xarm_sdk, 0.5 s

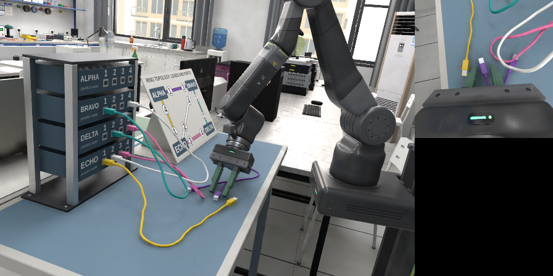R 453 240 18, 19 62 -76, 96 -30 0, 29. Camera 374 1061 414, 15 -94 -29, -98 -18 11
arm.set_servo_cartesian([452.8, 239.8, 18.4, 179.9, -40.8, 72.9])
arm.set_gripper_position(227)

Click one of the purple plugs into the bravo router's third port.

arm.set_servo_cartesian([452.0, 238.1, 19.4, 179.9, -40.9, 72.9])
arm.set_gripper_position(3)
